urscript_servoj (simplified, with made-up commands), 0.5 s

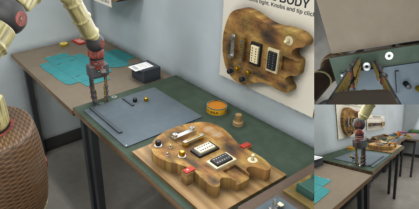R joints -36 56 -6 101 0 29 -56, 539 369 841, 0 0 -100, 100 4 0, 40. Torso joints 290. Base. Camera 60 -1233 1695, 38 79 -47, 90 -44 -2
servoj([-0.6275, 0.9738, -0.1083, 1.7584, -0.0014, 0.5138, -0.9857])
rq_move(178)
set_torso([0.290])
set_base([0.000, 0.000, 0.0000])

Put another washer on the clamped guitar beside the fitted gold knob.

servoj([-0.6278, 0.9764, -0.1073, 1.7570, -0.0018, 0.5122, -0.9851])
rq_move(255)
